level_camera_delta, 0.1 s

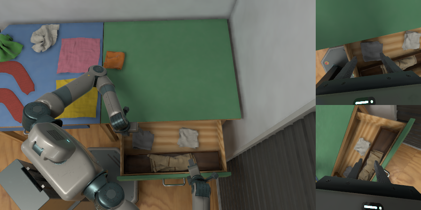R 193 1476 189, -2 85 53, 34 50 -80, 46. L -129 1539 378, 20 98 1, 98 -20 -2, 90. Base. Camera 2357, 1 94 34, 100 -1 0

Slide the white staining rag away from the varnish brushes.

R500500500 L514469511500500512500 B500500500
